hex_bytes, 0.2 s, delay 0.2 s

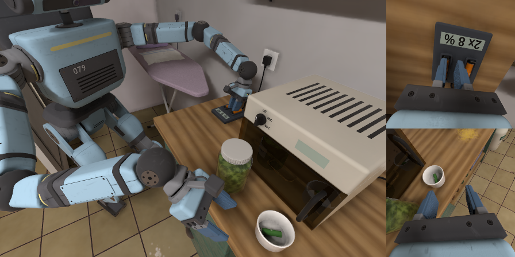R 59 384 170, 76 57 -32, -39 0 -92, 59. L 191 475 726, -22 96 -14, -48 1 88, 19. Camera 525, 0 64 77, 100 1 0

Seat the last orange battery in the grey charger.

8008018008008008005DF82B80B7658107FE7FFCBE
